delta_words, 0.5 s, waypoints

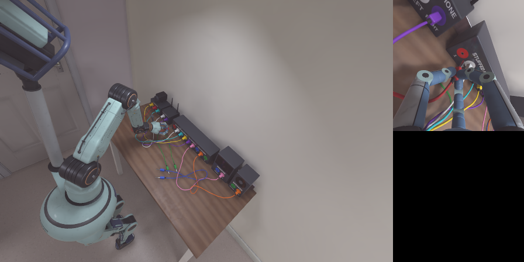R -49 1015 944, 70 49 51, 71 -44 -54, 6, tips 0 -14 145, 4 3 142, -12 7 146. Base. Camera 1889, 13 72 68, 98 -18 0

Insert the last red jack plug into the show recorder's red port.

R right 10 down 15 away 10 tipaway 1 ccw 5 tipright 1 close 3t499519488i490494493m521480481 B499500500
